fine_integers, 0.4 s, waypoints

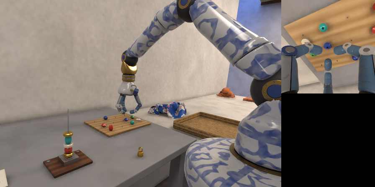R 583 89 49, 0 1 -100, 64 77 1, 29, tips 0 -22 133, 19 11 132, -20 11 132. Base. Camera -72 486 272, 80 -58 -16, -57 -82 7
58286,8924,4930,-10617,-29493,-145,2852,0,-2242,13274,1873,1097,13219,-1973,1112,13231,0,0,0

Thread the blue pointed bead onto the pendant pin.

58450,8801,912,-10719,-29570,-168,2865,0,-2200,13228,1894,1116,13233,-1976,1124,13224,8,-12,0
